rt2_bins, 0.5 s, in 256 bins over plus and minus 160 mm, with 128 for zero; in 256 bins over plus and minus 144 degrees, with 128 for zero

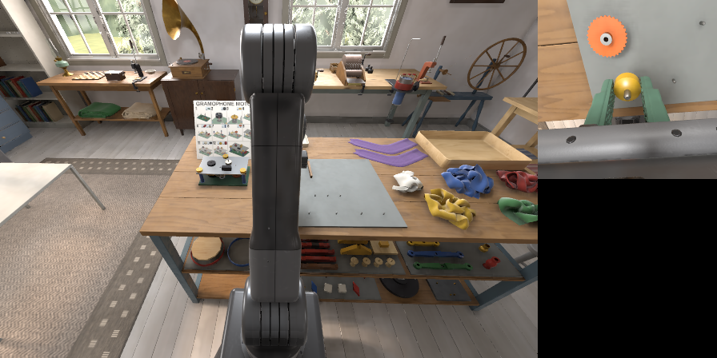R 528 -47 141, 0 1 -100, 2 -100 -1, 28. Base. Head 3 41. Camera -84 4 679, 75 3 -66, 5 -100 0

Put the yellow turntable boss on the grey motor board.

0 87 65 94 128 128 128 255 128 128 128 128 128
